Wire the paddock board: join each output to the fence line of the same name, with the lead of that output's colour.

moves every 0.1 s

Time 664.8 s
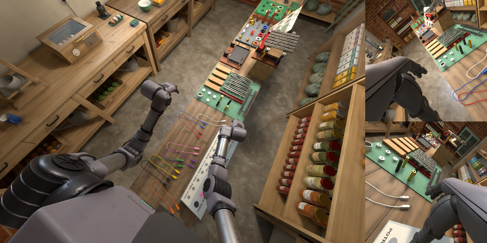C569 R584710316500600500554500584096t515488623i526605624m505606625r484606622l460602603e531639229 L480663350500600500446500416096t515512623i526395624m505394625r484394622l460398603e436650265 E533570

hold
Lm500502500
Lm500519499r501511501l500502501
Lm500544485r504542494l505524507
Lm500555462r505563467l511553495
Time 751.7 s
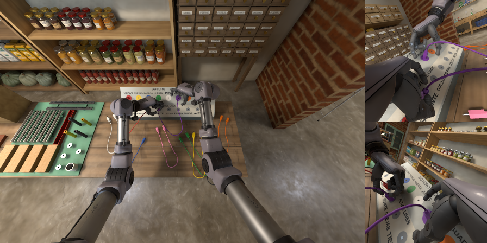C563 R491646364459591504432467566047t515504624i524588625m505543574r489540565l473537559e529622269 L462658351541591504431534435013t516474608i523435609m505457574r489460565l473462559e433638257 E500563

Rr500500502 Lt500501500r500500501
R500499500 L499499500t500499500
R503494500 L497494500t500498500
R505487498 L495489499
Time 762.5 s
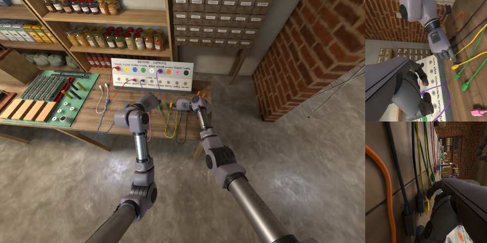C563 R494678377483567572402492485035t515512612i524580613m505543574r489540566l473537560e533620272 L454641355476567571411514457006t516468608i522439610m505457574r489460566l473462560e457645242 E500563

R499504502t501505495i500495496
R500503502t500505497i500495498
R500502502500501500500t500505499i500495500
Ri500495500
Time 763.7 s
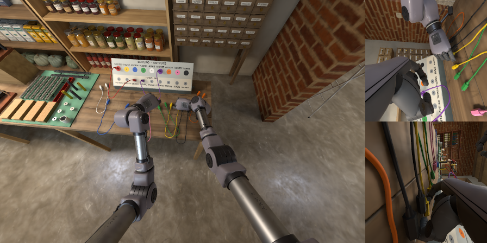C563 R494678378484567573401489489014t516526609i523565610m505543574r489540566l473537560e533619273 L454641355476567571411514457006t516468608i522439610m505457574r489460566l473462560e457645242 E500563

R501502499500502502500t500503500i500495500 L500500499
R501502499499502502500t500503500i500495500
Rt500503500i500495500
Rt500503500i500495500
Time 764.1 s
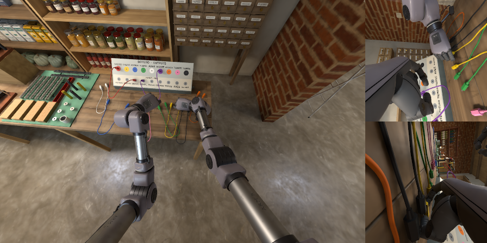C563 R494678378484567573401486492008t516529609i522561610m505543574r489540566l473537560e533620272 L454641355476567571411514457006t516468608i522439610m505457574r489460566l473462560e457645242 E500563

Rt500503500i500495500
R501500498t500499500i500499500
R502494495t501507496i500494496m500500498r500500499l500500499
R505485492500501500500t502515492i499487491m500500497r500500497l500500497
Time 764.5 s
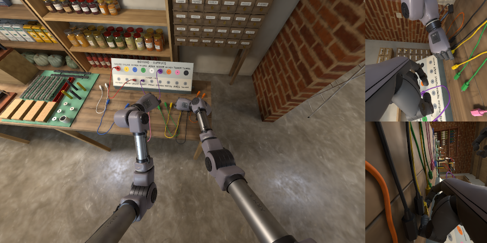C563 R494677377485567572401486492003t516532608i522556608m505543573r489540565l473537559e533622270 L454641355476567571411514457006t516468608i522439610m505457574r489460566l473462560e457645242 E500563

R512478490500504500500t502515493m500500497
R521475489501507500500t501511496i499490496m500500497r500500497l500500497
R528476489501509500500t502513495i499489495m500500497r500500497l500500498
R531478490500510500500t503515493i499487493m500500497l500500498
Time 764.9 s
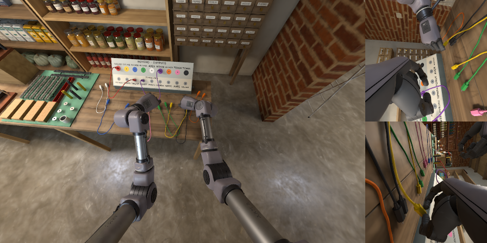C563 R504666372493567574401486503002t515533608i522555609m505544569r489540561l473537555e531633259 L454641355476567571411514457006t516468608i522439610m505457574r489460566l473462560e457645243 E500563

R528481492500509500500t503517491i499486491m500500497r500500497l500500498
R520487494500507500500t504519489i499484489m500500497l500501498
R511493497t503517490i499486490m500500497r500501497l500501498
Rt504518491i499485491m500500497r500501497l500501498
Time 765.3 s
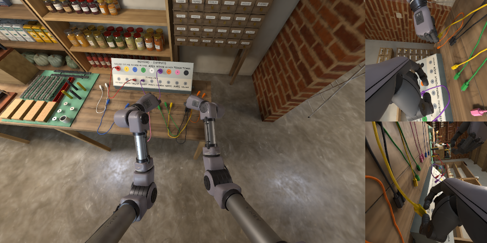C563 R512661369499567574402486511002t515533609i522555609m505544565r488541558l473538553e532637254 L454641355476567571411514457006t516468608i522439610m505457574r489460566l473462560e457645242 E500563

R500500501500501500500t503513494i499489495m500500497l500501498
Rt502511495i499491496m500501498r500501498
Rl500501499
R500500500t502510495m500501499r500502499l500501499
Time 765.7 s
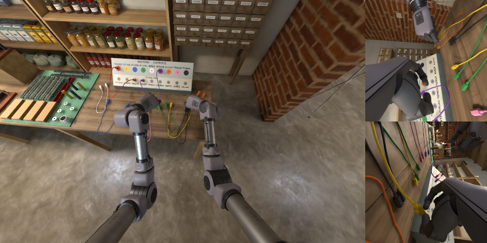C563 R512661370499567574402486512002t515533609i522556610m505545563r488542555l472540551e532637254 L454641355476567571411514457006t516468608i522439610m505457574r489460566l473462560e457645242 E500563

hold
R496503501500498500500
R488508504500496499500
R479513507500493499500
R472518509500490500500
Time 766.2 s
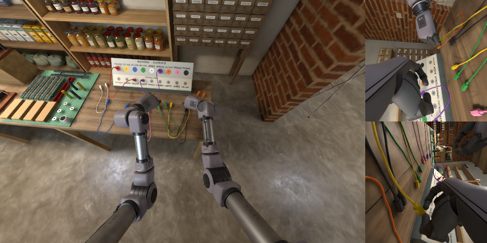C563 R507665371496567574401487506002t515533609i522556610m505545562r488543555l472540550e531635256 L454641355476567571411514457006t516468608i522439610m505457574r489460566l473462560e457645242 E500563

R470520509500490500500t502511494i499489493
R472520510500491500500t503513493i499488492
R477519510500492500500t503515492i499486490
R489515511t504517491i499484489
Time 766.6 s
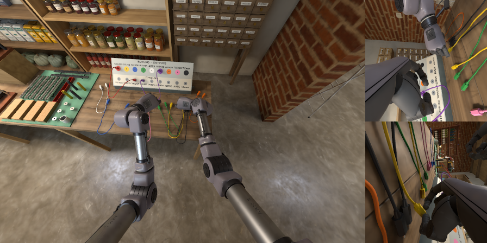C563 R495673376486567573401487492002t515533609i522556610m505545562r488543555l472540550e531626266 L454641355476567571411514457006t516468608i522439610m505457574r489460566l473462560e457645242 E500563

R497510508t504519489i499482487
R500504504t504521488i498481486
Rt504519489i499482487
Rt503514493i499486491l500501500
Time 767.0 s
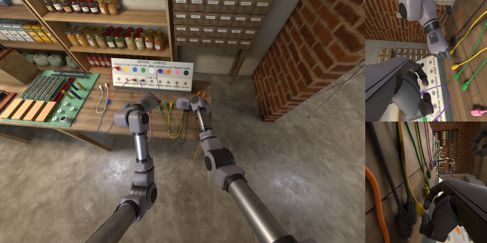C563 R494676378485567573401487491002t515533609i522555610m505545562r488543555l472540550e532622270 L454641355476567571411514457006t516468608i522439610m505457574r489460566l473462560e457645242 E500563

Rt503510495i499490494
Rt502505498i500495497
Rt499500500i500499500l500499500
Rt500499500i500501500
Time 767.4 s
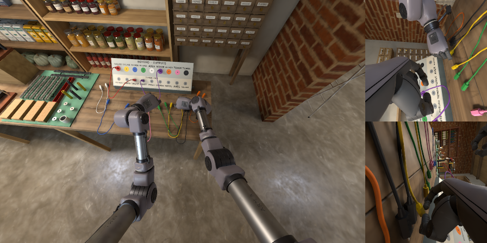C563 R494676378485567573401487491002t515533609i522555610m505545562r488543555l472541550e532622270 L454641355476567571411514457006t516468608i522439610m505457574r489460566l473462560e457645242 E500563

hold
Rt500498500i500502500
Rt500497500i500506500m500499504r500498504l500499503
Rt501494500i501508500m500499506r500499505l501498505
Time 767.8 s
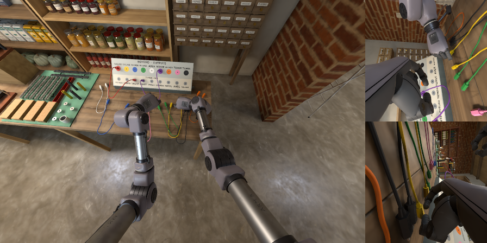C563 R494676378485567573401487491005t515531609i522558610m505545563r488543556l472540551e532622270 L454641355476567571411514457006t516468608i522439610m505457574r489460566l473462560e457645242 E500563

Ri501508500m500500507r500499505l501498507
Rt500497500m500500506r500499506l500499505
Rm500500505l500500504
Rt500501499i500500499m500499504r500499504
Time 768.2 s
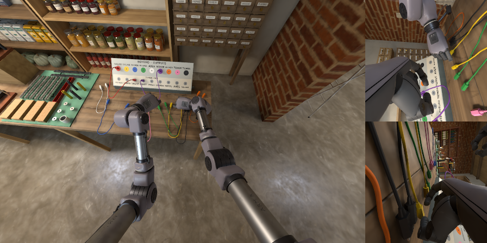C563 R494676378485567573401487491013t515527609i523566610m505544572r489541564l473538558e532622270 L454641355476567571411514457006t516468608i522439610m505457574r489460566l473462560e457645242 E500563

R499499500
Rm500500501
R500500500
R500505500
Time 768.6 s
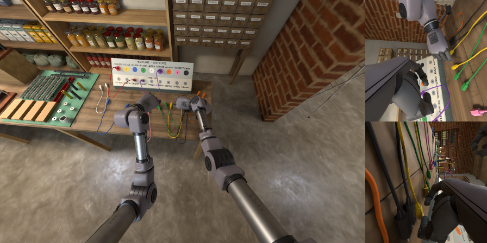C563 R494676378485567573401487491012t515528608i523565609m505543574r489541565l473538559e532622270 L454641355476567571411514457006t516468608i522439610m505457574r489460566l473462560e457645242 E500563

R500510500
R500509500
R501504500
hold
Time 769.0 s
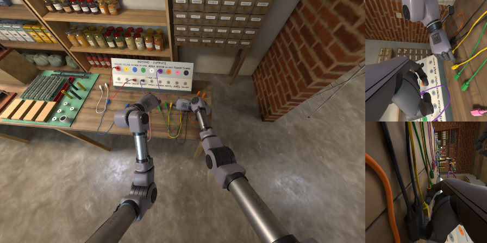C563 R494678378485567573401487491012t515528608i523565609m505543574r489541565l473538559e533620272 L454641355476567571411514457006t516468608i522439610m505457574r489460566l473462560e457645242 E500563

hold
R498502497500502500500i500500501
R496502494500504500500
R493502493500505500500i500501501
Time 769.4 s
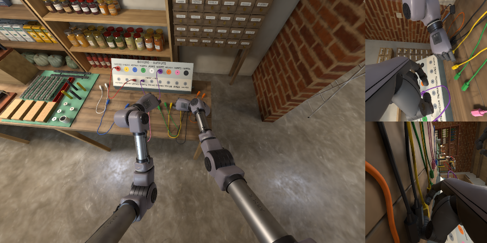C563 R493678377487567573401487494012t515528608i522565609m505543574r489541565l473538559e532623269 L454641355476567571411514457006t516468608i522439610m505457574r489460566l473462560e457645242 E500563

R492502494500505500500
R494502497500504500500
R496502498500503500500t500500501
Ri500503502
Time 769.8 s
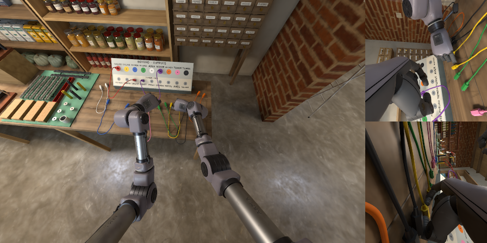C563 R492679376491567574401487500011t515528608i522564609m505543574r489541565l473538559e528625265 L454641355476567571411514457006t516468608i522439610m505457574r489460566l473462560e457645242 E500563

hold
hold
R499502499t501504500i500498501
Rt500505500i499496501
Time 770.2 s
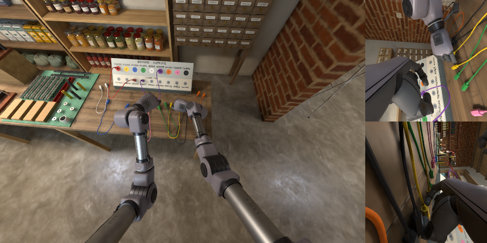C563 R491678376491567574401487501011t515528609i522564609m505543574r489541565l473538559e528626265 L454641355476567571411514457006t516468608i522439610m505457574r489460566l473462560e457645242 E500563

Rt500505500
Ri500495501
Rt500502500i499495500
Rt501501499i500497499
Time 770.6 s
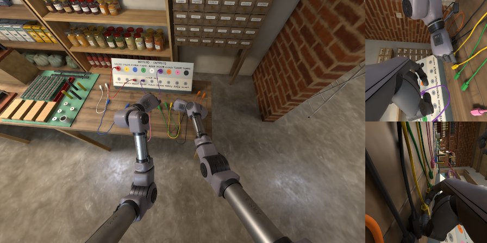C563 R491678376491567574401486501004t515532609i522560610m505543574r489541565l473538559e528626265 L454641355476567571411514457006t516468608i522439610m505457574r489460566l473462560e457645242 E500563

Rt502509495i500491495m500500498r500500498l500500498
R502502499t503516491i499485490m500500497r500500497
Rt503518490i499484489m500500497l500500497
Rt503519490i498482489m500500497r500500497
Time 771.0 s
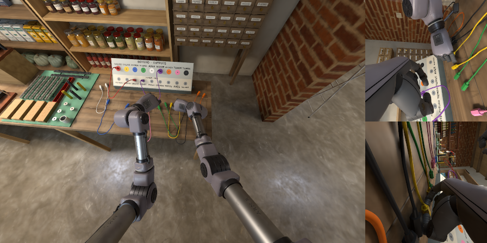C563 R491679376491567574401487501002t514534607i522558608m505544571r489541563l473538557e528626265 L454641355476567571411514457006t516468608i522439610m505457574r489460566l473462560e457645242 E500563

Rm500500497r500500497l500500498
Rt505518491m500500497l500500498
Rm500500497r500501497l500500498
hold
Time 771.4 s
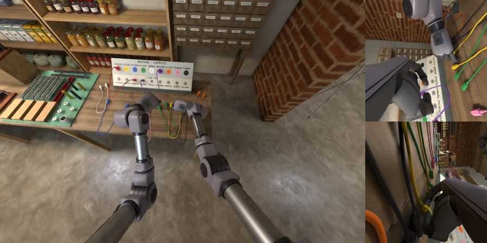C563 R491678376491567574401487501000t512535607i522558609m505544567r488541560l473538555e528626265 L454641355476567571411514457006t516468608i522439610m505457574r489460566l473462560e457645242 E500563

R500496499m500500497r500501497l500501498
R502487497
R509478495500501500500t507514494i499483489m500500497r500501498l500501498
R521475493499502501500t507509497i499488492m500501498l500501498
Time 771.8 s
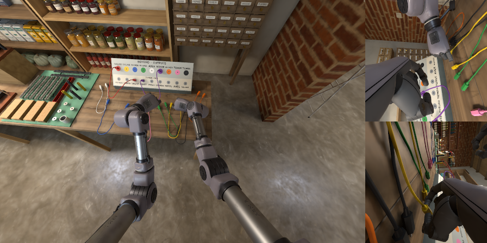C563 R493673374492567574401487501000t512536606i522558609m505544564r488542556l473539552e527628262 L454641355476567571411514457006t516468608i522439610m505457574r489460566l473462560e457645242 E500563

R531476492499503501500t506506498i499490494m500501498r500501499
R536478492500505500500t505508497i499489493m500501499l500501499
R533481492501506499500t505511495i499487491
R527486494501505499500t505514494i499485490
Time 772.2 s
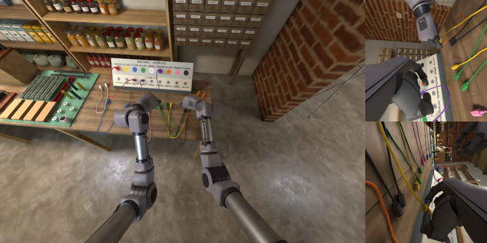C563 R507664371497567574401487508001t514535607i522558609m505545562r488543556l472540551e531635255 L454641355477567571411514457006t516468608i522439610m505457574r489460566l473462560e457645242 E500563

R517491496500504500500t505515493i499484489
R507496499500502500500
Rt504509497i499489493l500501499
Rt503506498i499492495
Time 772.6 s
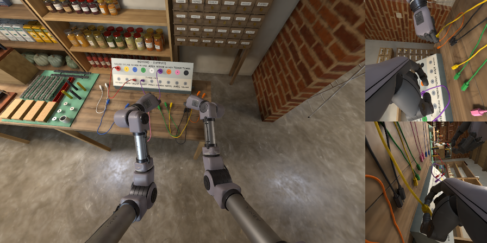C563 R512661370499567574402487511001t514535607i522557609m505545562r488543556l472540551e532637254 L454641355476567571411514457006t516468608i522439610m505457574r489460566l473462560e457645242 E500563

hold
hold
Rl500500501 L499512499t500502500i500498500
L498526498t500504500i501496500
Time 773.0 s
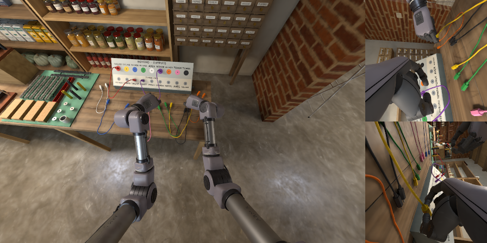C563 R512661370499567574401487511002t514535607i522558609m505545562r488543556l472541550e532637254 L453643355476567571411514457006t516469608i522438610m505457574r489460566l473462560e457645242 E500563

L498539495
L498545496
L502545506500499500500
L506542517
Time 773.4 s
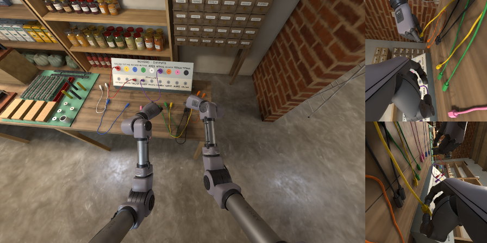C563 R512661370499567574401487511002t514535607i522558609m505545562r488543556l472541551e532637254 L453661355476567570411513457012t516472608i523435610m505457574r489460566l473462560e455648236 E500563

L511532528
L512523534
L509519530
L504518521
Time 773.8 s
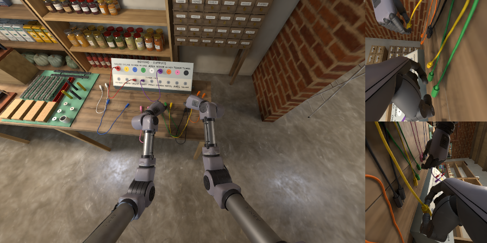C563 R512661370500567574401487511002t514535607i522558609m505545562r488543556l472541551e532637254 L457673367476567570411514456012t516472608i523435610m505457574r489460566l473462560e455644245 E500563

R500500499 L500517512
L499514508
L499508504
hold
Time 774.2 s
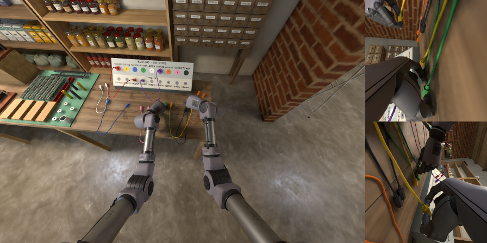C563 R512661370499567574401487511002t514535607i522558609m505545562r488543556l472541551e532637254 L457679371476567570411514456011t516472608i523435609m505457574r489460566l473462560e453642249 E500563

hold
Rt504506498i500491494 Li500499501
Lt500498501i500501501
Lt500494500i500504500
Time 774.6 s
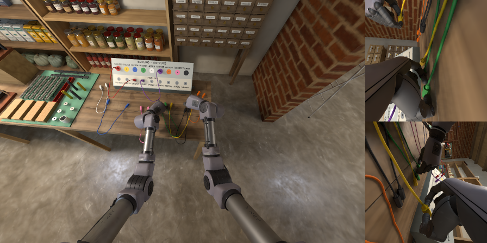C563 R512661370499567574401487511002t516534608i522557609m505545562r488543556l472541551e532637254 L457679371476567570411514456011t516472608i523435609m505457574r489460566l473462560e453642249 E500563

Lt500495500i500505500
Li500505500
Li500504500
Lt500499500i500502500
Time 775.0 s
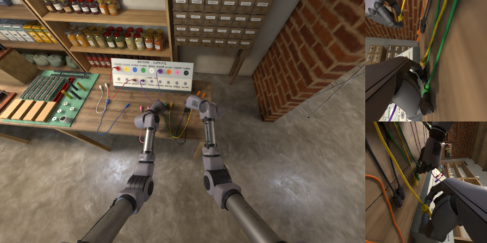C563 R512661370499567574401487511003t516534608i522557609m505545562r488543556l472541551e532637254 L457679371476567570411514456005t516468608i522439609m505457574r489460566l473462560e453642249 E500563

Lt501496497i500506497m500500499r500500499l500500499
Lt502488494i499512493m500500497r500500497l500500497
Lt503483490i499517489
Li499516490m500500497r500500497l500500497
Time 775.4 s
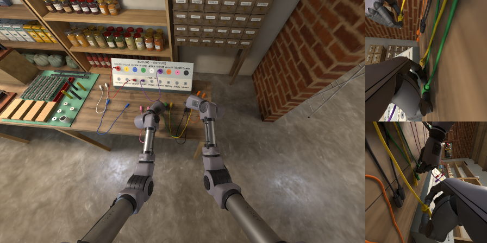C563 R512661370499567574401487511003t516534608i522557609m505545562r488543556l472541551e532637254 L457679371476567570411514456002t515466607i522442608m505456572r489460563l473462557e453642249 E500563

Lt504482491i499517490m500500497r500500497l500500498
Lt503486494i499513493m500500497l500500498
R500500500 Lm500500497r500500497l500500498
Lt505484492i499515491m500500497l500499498
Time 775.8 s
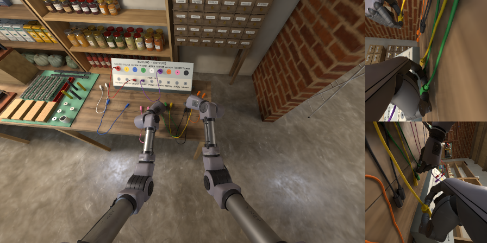C563 R512661370499567574401487511003t516534608i522557609m505545562r488543556l472541551e532637254 L457679371476567570411514456001t514465607i522442608m505456568r489460560l473462555e453642249 E500563

Rt501507498 L500499500t505483491i499517490m500500497r500499497l500499498
L501491498m500500497l500499498
L502481495t505483492m500500497r500499498l500499498
L506476495500501500500t505488495i499512493m500500497r500499498l500499498
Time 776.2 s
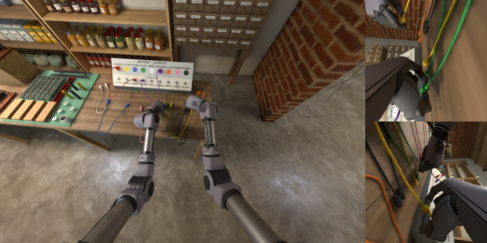C563 R512661370499567574401487511003t515534608i522557609m505545562r488543556l472541551e532637254 L458675370476567570411514456000t513465607i522443609m505456564r488459557l473461552e454643247 E500563

L513476495500504500500t504492497i499508496m500499498
L524484499500508500500r500499499l500499499
L533493502500512500500r500498499
L538498503500514500500m500499500
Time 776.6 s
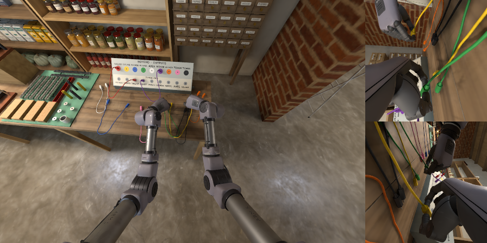C563 R512661370499567574401487511003t515533608i522557609m505545562r488543556l472541551e532637254 L467668369484567573407513467002t514466608i522443609m505455562r488458555l472460551e458641248 E500563

L537500502500515500500
L533502498500516500500r500500501
L528503493499517500500t503489495i499510494
L521505489499517499500t504487494i499512493
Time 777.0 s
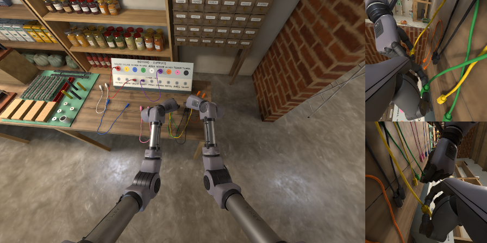C563 R512661370499567574401487511003t515533608i522557609m505545562r488543556l472541551e532637254 L482669368500567574401513489002t515466608i522443609m505455562r488457556l472460550e461638252 E500563

L517507487500517499500t504485492i499514491
L512512488500515499500t504483491i499516490
L510516490500511500500t505482490i499517488
L505518494500506500500t504486493i499514492r500500499
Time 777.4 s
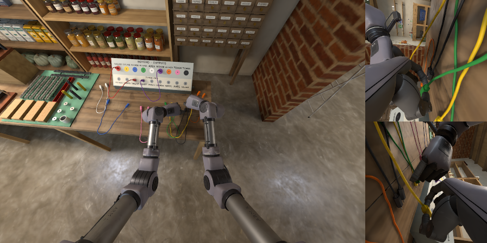C563 R512661370499567574401487511003t515533608i522557609m505545562r488543556l472541551e532637254 L489673363517567573401513510002t514465608i522443609m505455562r488457556l472460550e459638253 E500563

L502518498t504491496i499509495m500500499
L500511500t504492496
L499504500
Lt503491496m500500501
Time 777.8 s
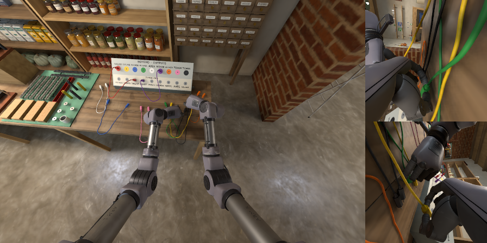C563 R512661370499567574401487511003t515533608i522557609m505545562r488543556l472541551e532637254 L490678363518567572402514512002t515466608i522443609m505455562r488457555l472460550e458638253 E500563

hold
Lt502493497i499506496
Lt501498499i500502499m500500499
L501500500t500501500i500499500
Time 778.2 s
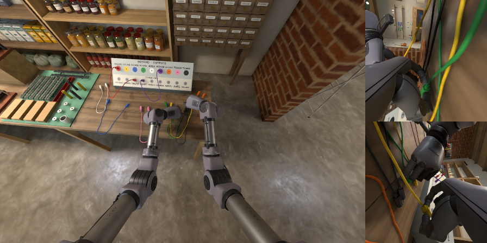C563 R512661370499567574401487511003t515533608i522557609m505545562r488543556l472541551e532637254 L489678363518567572402514512003t515466608i522443609m505455562r488457555l472460550e457638253 E500563

hold
Lt500501500i500499500
Li500499500
Lt500503500i500497500
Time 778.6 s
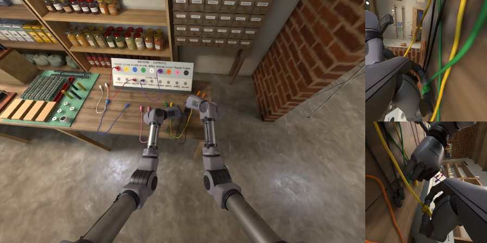C563 R512661370499567574401487511003t515533608i522557609m505545562r488543556l472541551e532637254 L490678362518567572402514512005t515468608i522441609m505455561r488457555l472460550e458638253 E500563

Lt501507500i501493500m500501504r500501503l500501503
Lt501505500m500501506r500503506l500501504
Lt500502500m500501506r500502507l500501504
Li500499500m500500506r500502506l500501505
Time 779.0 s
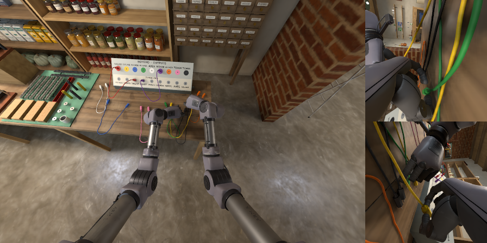C563 R512661370499567574401487511003t515533608i522557609m505545562r488543556l472541551e532637254 L490678363518567572402514512013t516473608i523434609m505456567r489459561l473461554e458638253 E500563

Lm500500506r500500505l500501504
Lm500500505r500500503l500501504
L500498500r500500502
L500496500m500500502
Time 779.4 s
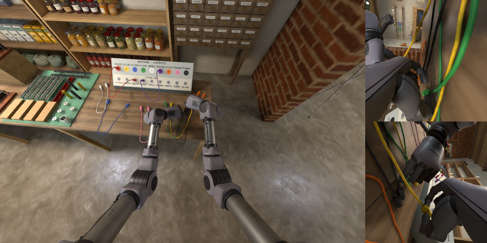C563 R512661370499567574401487511003t515533608i522557609m505545562r488543556l472541551e532637254 L490678362518567572402514512013t515473608i523434609m505456573r489460565l473462559e458638253 E500563

L500492500
L500488500
L500486500
L499486500
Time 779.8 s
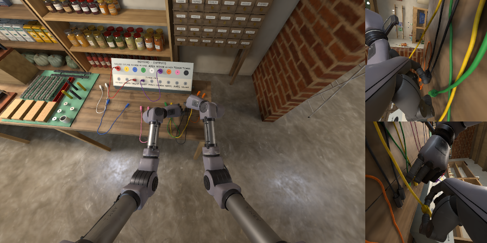C563 R512661370499567574401487511003t515533608i522557609m505545562r488543556l472541551e532637254 L490674362518567572402514512013t515473608i523434609m505456574r489460566l473462559e458639253 E500563

L495484496
L489482492
L483477487
L480472484
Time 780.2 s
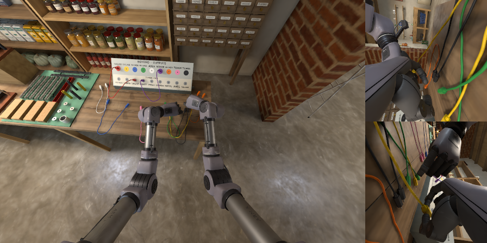C563 R512661370499567574401487511003t515533608i522557609m505545562r488543556l472541551e532637254 L485665359518567572402514512013t515473608i523434609m505456574r489460566l473462559e457641250 E500563

L480470483
L481471484
L486478488
L490485492
